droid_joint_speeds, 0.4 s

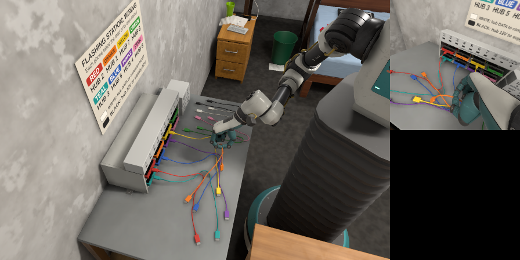R joints -29 26 127 -8 -64 82, 332 -347 908, 30 22 -93, 59 -80 0, 0, tips 17 41 105, 20 49 107, 7 45 63, -10 43 56, -22 42 51. Torso joints 438. Base. Camera 846 45 1768, -45 -47 -76, -72 69 0

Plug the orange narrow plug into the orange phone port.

[-0.02, 0.03, 0.00, 0.02, 0.04, 0.00, 1.00, 0.000, 0.000, 0.000, 0.000, 0.000, 0.000, 0.000, 0.000, 0.000, 0.000, 0.000, 0.000, 0.000, 0.000, 0.000, 0.000, 0.000, 0.000, 0.000]
